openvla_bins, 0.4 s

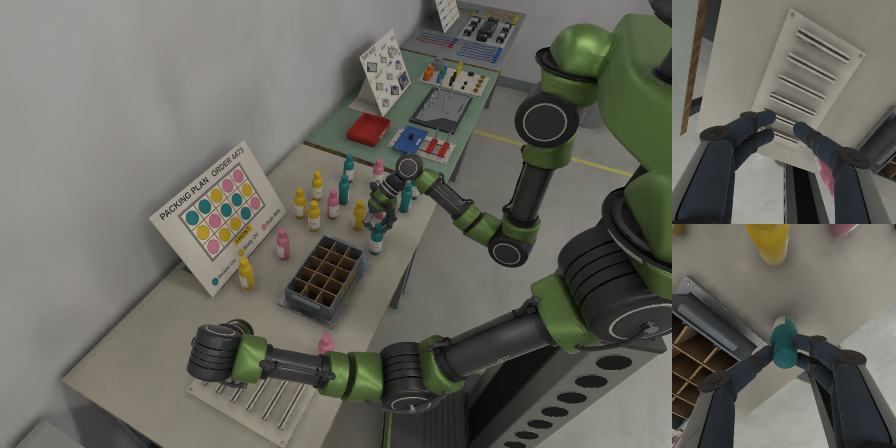R 133 12 1257, -4 70 72, 92 -26 30, 17, tips 0 -18 146, 12 16 147, -12 16 147. L -203 317 864, -5 70 72, 12 -71 70, 19, tips 0 19 145, 12 -17 147, -12 -18 147. Base. Camera 1018, 4 -70 -71

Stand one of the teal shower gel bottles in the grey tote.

128 115 115 128 128 128 0 128 134 125 128 124 126 128 123 126 128 128 128 128 128 128 39 128 128 128 128 128 128 128 128 128 128 128 128
